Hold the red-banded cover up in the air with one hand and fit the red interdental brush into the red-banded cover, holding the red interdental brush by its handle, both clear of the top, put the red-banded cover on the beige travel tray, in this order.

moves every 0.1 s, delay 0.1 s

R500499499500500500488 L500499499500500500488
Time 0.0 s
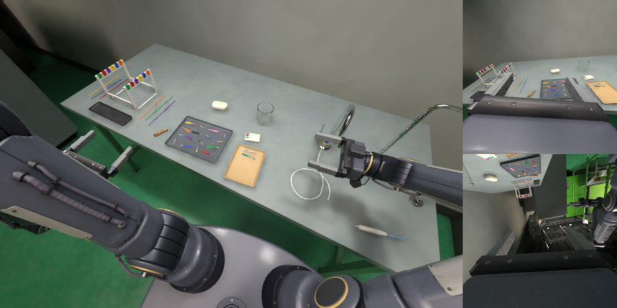C555 R559615332409507540460493409110e609554256 L411610333532507595592521468110e428536276

R499500499502498497500 L501500499498503499500
R498501499505496494477 L502501499496507498477
R494504500510493489500 L505503501493513497500
R489507501513490484465 L508504503490518496469
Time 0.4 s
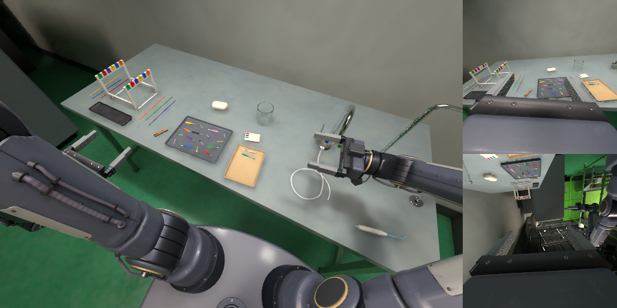C555 R558616332407512535465504406099e609553257 L412611334542512590589516457092e427537277

R484510504517488481500 L511506506486522495500
R480512506520486479480 L513508508483525496486
R478514507521484479500 L515510510482527499500
R477515507521483480488 L516511511482527501489
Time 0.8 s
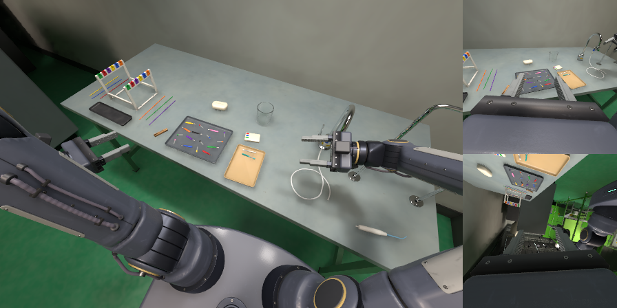C555 R550621335408532522491538408064e606553262 L418614338572527564567497426063e423539279

R477515507522483481500 L516512513483526504500
R478514507522483482489 L515512513483526507488
R477514508522481482500 L515513514484526510500
R477514508522481483488 L515513515485525512489
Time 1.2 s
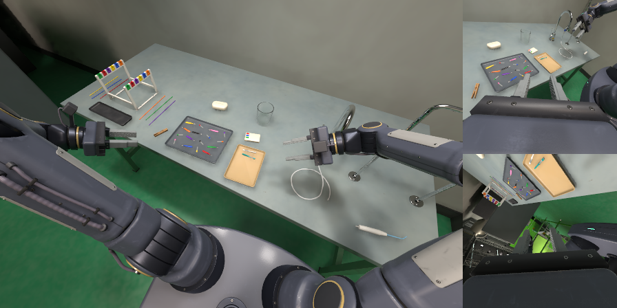C555 R540628338415551511529563428041e602553269 L424620344586547522534480408040e416544286

R478514509522481484500 L515514517486525514500
R479513509522481485489 L514515518489524517488
R478513509522480485500 L513515519491524519500
R479512508521479486500 L512515520494523521500
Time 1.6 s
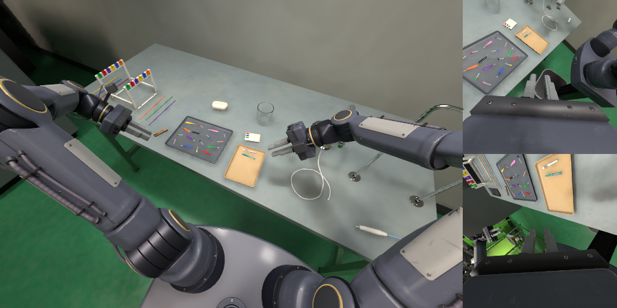C556 R530635343426567507561571466018e596553276 L430627352572567480505466406017e414551300

R479512508521478486500 L512517523497523522500
R480512509522479487500 L512517525500522523500
R481512509522478487500 L512517527503522524500
R481511509521478487500 L512517528506521524500e521509527
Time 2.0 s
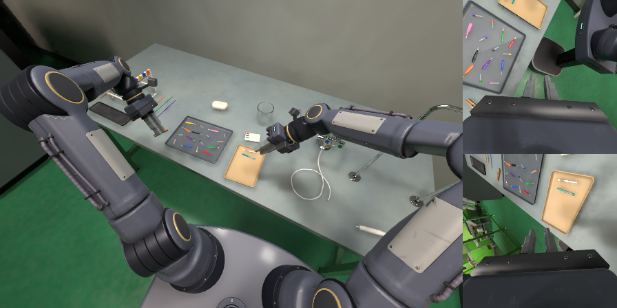C556 R520640347438578508578561513018e589554282 L435635364534585460485463408017e421556314

R482511508521478488500 L512518530509520523500
R482510508521477488500 L512518531512520521500
R483509508521477488500 L513518534515520520500
R484508508521476488500 L514519536518520520500
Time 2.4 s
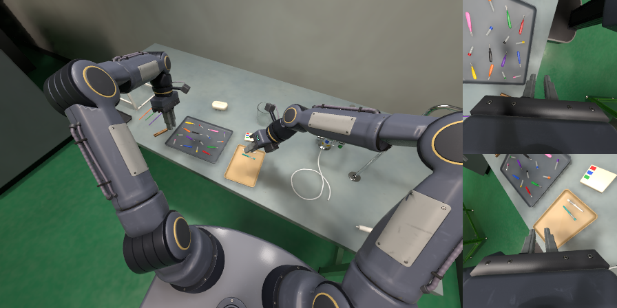C556 R512645351449585515575535556018e581555287 L440643379493595471469470410017e432559323

R487507507519478489500 L514519536520520518500
R490505506518479490500 L515520537521520515500
R493504503515483492500 L517521539522521513500e518504509
R497501501511488495500 L518523540523520510500
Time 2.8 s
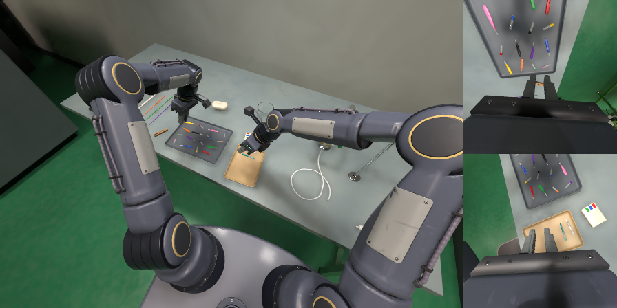C556 R507648354456587523556507583018e576555290 L447652396466594507447487416017e441559328

R499499500507493497500 L520525537520517507500
R500499499 L518527531514512504500
R500500499500499499500 L514528523508507502500
L508525513
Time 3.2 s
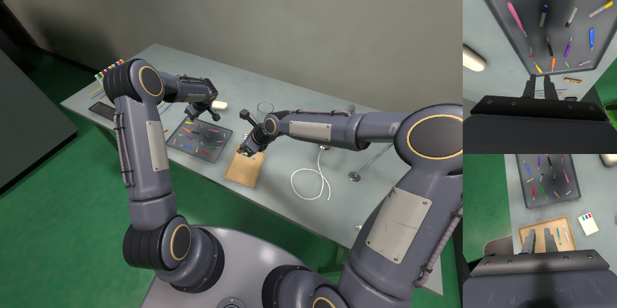C556 R506648354457587525550500587018e575555290 L455665411463587534432499427017e449566334

L502516505
L500506500
hold
hold
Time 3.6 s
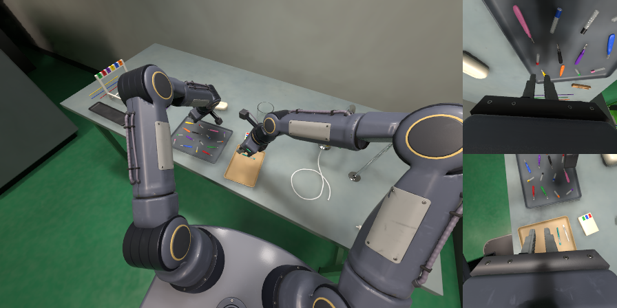C556 R506648354457587525550500587018e575555290 L455668412463587534432500426017e451569336

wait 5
R501499498 L500498498
R501498497
hold
hold
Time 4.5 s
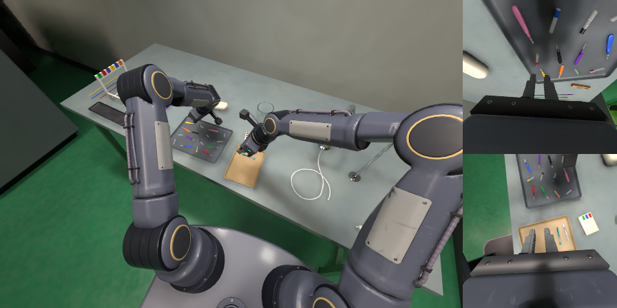C556 R507648354457587525550500587018e575554289 L455668412463587534432500426017e450568336

hold
L503504499501501500500
L505510500
L505515501
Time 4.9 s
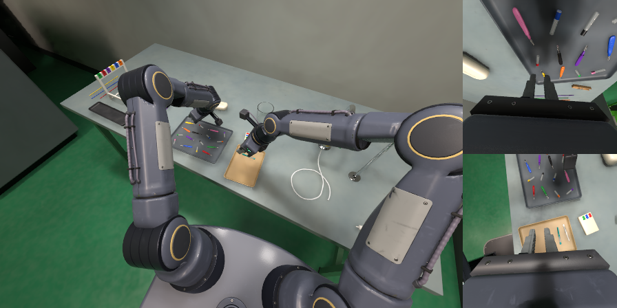C556 R507648354457587525550500587018e575554289 L456671412463586535432500427017e451570337

L504517501
L502514501
L501510500500501500500
L500505500
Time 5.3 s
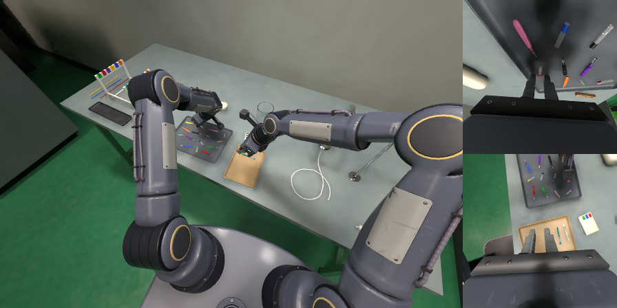C556 R507648354457587525550500587018e575554289 L457677413464586535431500427017e453574340

L500502499
L500500499
hold
L500499499500500500483
hold
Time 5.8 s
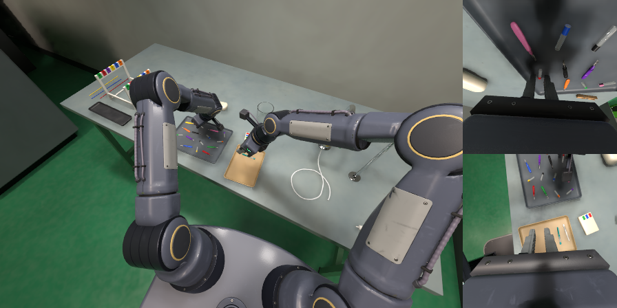C556 R507648354457587525550500587018e575554289 L457678413464587535431500428017e453574340

hold
hold
hold
hold
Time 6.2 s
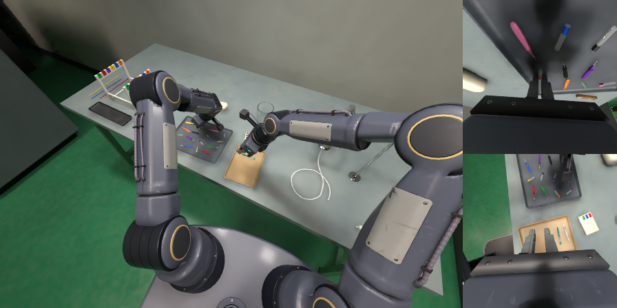C556 R507648354457587525550500587018e575554289 L457678413464587534431500428005e453574340

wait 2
R493501502 L500490499e495497498
R483503506 L498479498501499499500e491490494
R474505510 L493470496501495494500
R467506513 L489466494502491489500
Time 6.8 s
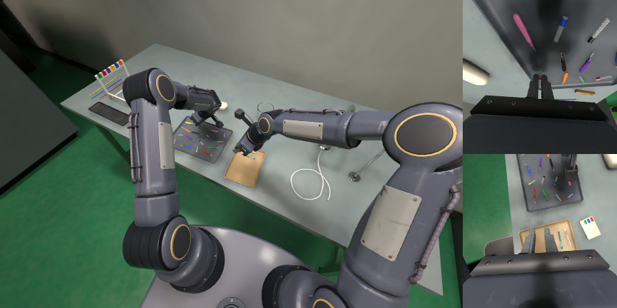C556 R500650356457587524550500587018e570556293 L456670412466587534433503425005e449570337

R459509516 L485466492503487483500
R454512518501501501500 L484470490502483478500
R454515519 L483474490501480476500
R455517518501500500500 L484477491500479475500
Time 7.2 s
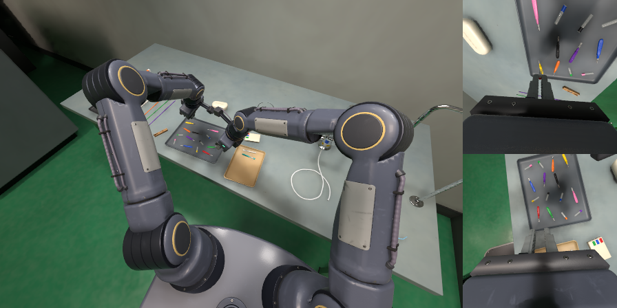C556 R481655364457587525550500586018e554564302 L449657409485594532458523412005e436561327

R461520516 L484479491498479476500
R469521512 L484481491496480477500
R481520508 L485483491495480477500
R491517504 L486484491493479477500
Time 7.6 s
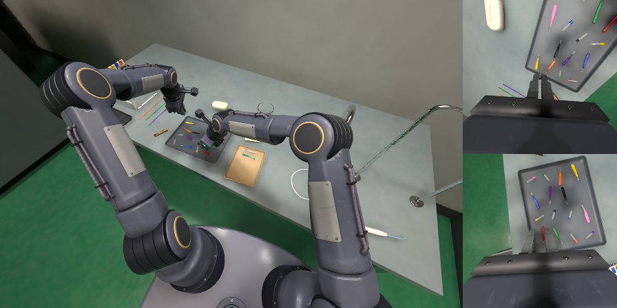C556 R467664370457587525550500587018e541575307 L442649405510596527497527404005e424559319

R497509501 L486485491491479478500e477509492
R500502499 L486486491490480479500
L486487491489480479500
L488488491488481479500
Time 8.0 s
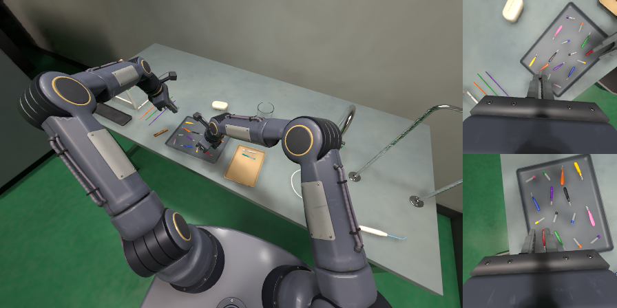C556 R466667370457587525550500587018e540577308 L435643402537591519537505407005e416563316

L489490492487483482500
L491491494487485484500
L495494495490489488500
L497496496493492492500
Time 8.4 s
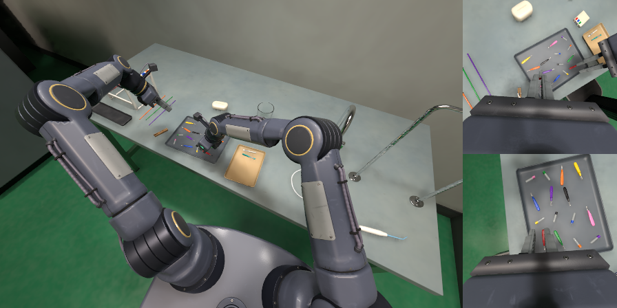C556 R466667370457587525550500587018e540577308 L431640400552584514553481417005e411567316

L500498497496496496500
hold
hold
hold
R501506500
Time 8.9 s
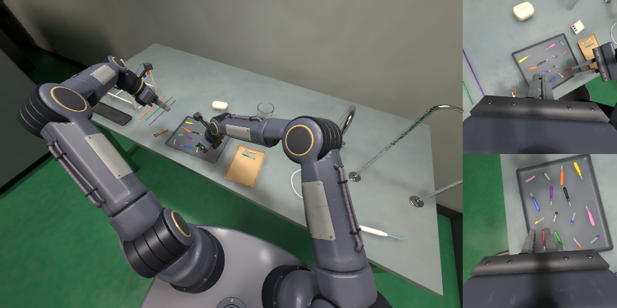C556 R466667370457587525550500587018e540577308 L431639399555583513555476420005e411568317

R502513501500501500500
R503517502
R503518502500501500500
R502516502
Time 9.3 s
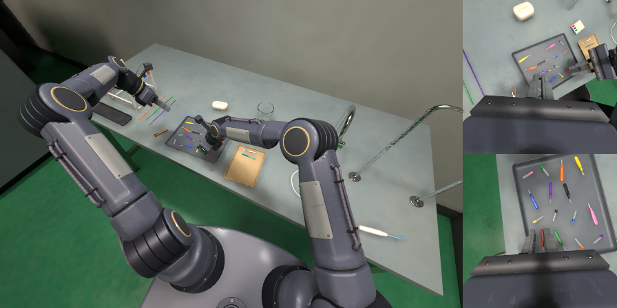C556 R467673371457587525551500586018e540582310 L431640399555583513555476420005e411568317

R500511501
R499506500
R500503499
hold
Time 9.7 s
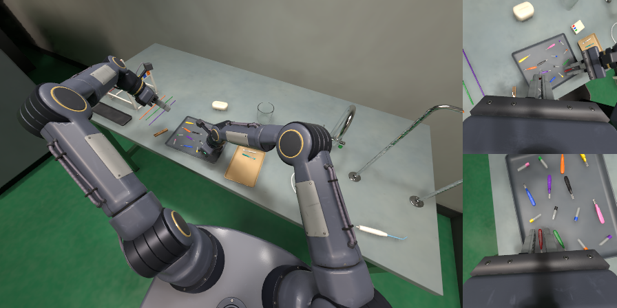C556 R466678372457587526551500586018e539584311 L431640399555583513555477420005e411568317

hold
R501499499500501500497
hold
R500499499500500500500
